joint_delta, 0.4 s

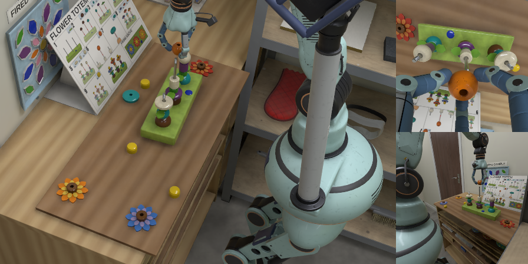R joints 2 8 110 0 55 -80, 415 -15 258, -1 -1 -100, 20 98 -1, 34, tips 0 -24 146, 22 13 146, -22 12 146. Torso joints 279. Base. Camera -184 1170 1378, 26 -62 -74, -88 -47 8

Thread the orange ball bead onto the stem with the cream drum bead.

R490504494504502507485t500508497i489494495m510494495 B500500500
